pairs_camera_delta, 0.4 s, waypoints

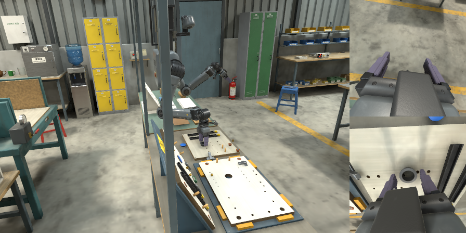R 203 178 1627, 4 93 37, -34 -34 88, 64. L 527 -359 2269, 70 58 42, 19 42 -89, 94. Base. Camera 821, -4 -93 -37

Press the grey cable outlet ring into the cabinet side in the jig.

R: position x=+0 y=+0 z=+0 rotation rx=-0.1 ry=-0.1 rz=+0.0 grip=-39 | L: position x=+0 y=+0 z=+0 | base forward=+0 left=+0 turn_left=+0.0
